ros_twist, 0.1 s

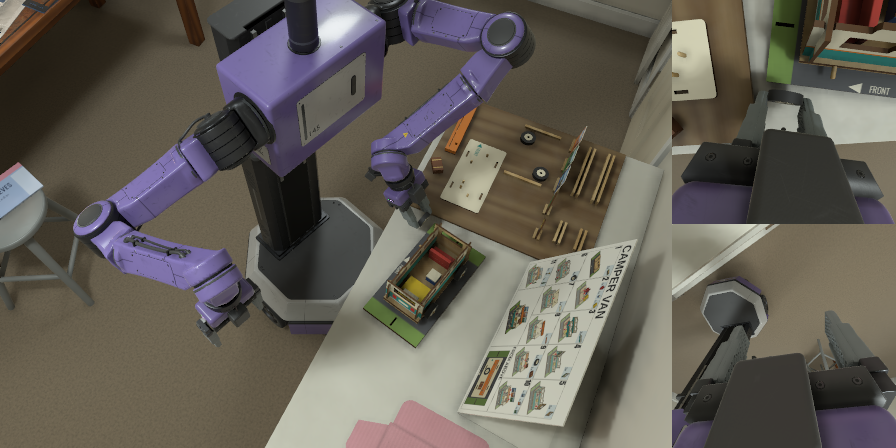R 330 -460 231, 0 0 -100, 0 -100 0, 94. L 367 51 53, 43 12 -89, 6 -99 -11, 39. Base. Camera 765 -580 1298, -37 33 -87, 70 71 -3

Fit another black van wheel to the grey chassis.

right_twist: {linear: {x: 0.000, y: 0.000, z: 0.000}, angular: {x: 0.00, y: 0.00, z: 0.00}}
right_gripper: {position: 0.094}
left_twist: {linear: {x: 0.050, y: -0.083, z: -0.034}, angular: {x: -0.12, y: -0.35, z: 0.09}}
left_gripper: {position: 0.029}
cmd_vel: {linear: {x: 0.000, y: 0.000}, angular: {z: 0.00}}
